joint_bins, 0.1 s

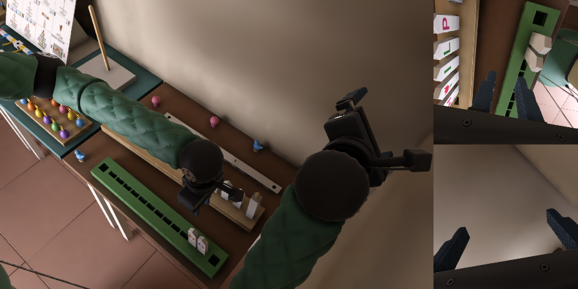R joints 14 10 11 137 14 -80 41, 705 -357 498, 95 -1 -32, -21 -77 -61, 110. L joints 50 17 -82 112 52 -99 -1, 526 -132 160, 0 0 -100, -100 -1 0, 28. Torso joints 901. Camera 257 -351 919, 47 33 -82, 63 -78 5

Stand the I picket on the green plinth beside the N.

128 128 128 128 128 128 128 255 130 130 130 122 130 131 123 65 128
